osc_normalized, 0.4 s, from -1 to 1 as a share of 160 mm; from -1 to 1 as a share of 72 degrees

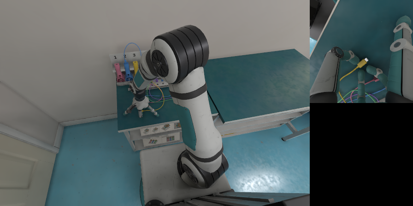R 465 184 7, -1 0 -100, 98 -21 -1, 27, tips 0 -22 132, 109 -36 132, 12 17 132, -12 17 133, -107 -35 135. Base. Head -10 56. Camera 12 176 756, 55 -10 -83, -17 -99 0

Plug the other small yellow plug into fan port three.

[-0.006, -0.011, 0.088, 0.000, 0.000, 0.000, 0.68, 0.000, 0.017, -0.001, 0.004, -0.001, 0.003, -0.006, -0.013, 0.000, 0.012, -0.016, -0.007, -0.018, -0.010, -0.020, 0.000, 0.000, 0.000, 0.000, 0.000]
